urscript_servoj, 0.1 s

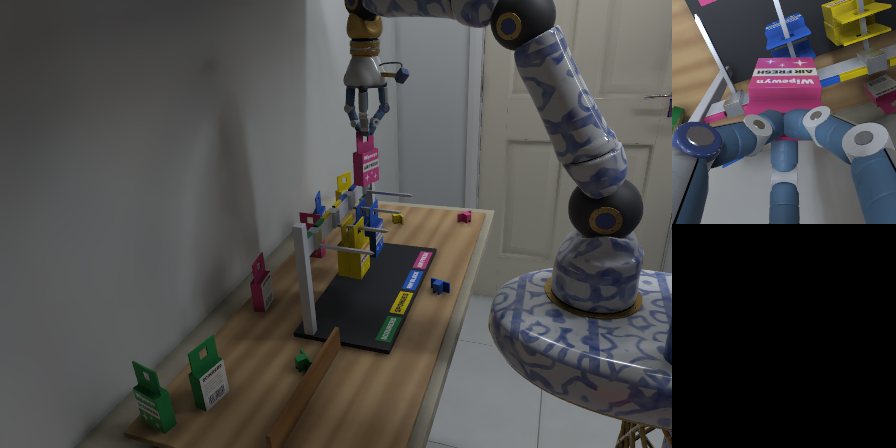R joints 1 21 -23 71 10 89 -64, 519 -126 369, 2 4 -100, 75 66 4, 1, tips 0 -7 146, 6 3 146, -9 6 146. Torso joints 583. Base. Camera 147 926 673, 36 -83 -42, -93 -37 -7
servoj([0.0158, 0.3688, -0.3979, 1.2325, 0.1814, 1.5620, -1.1158])
rq_move(253)
set_thumb([0.000, -0.007, 0.146])
set_index([0.006, 0.003, 0.146])
set_middle([-0.009, 0.006, 0.146])
set_torso([0.583])
set_base([0.000, 0.000, 0.0000])

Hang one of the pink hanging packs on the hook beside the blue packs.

servoj([0.0314, 0.2404, -0.4067, 1.4695, 0.1207, 1.4718, -1.2235])
rq_move(255)
set_thumb([0.000, -0.001, 0.142])
set_index([-0.004, 0.000, 0.141])
set_middle([0.002, -0.001, 0.139])
set_base([0.000, 0.000, 0.0002])
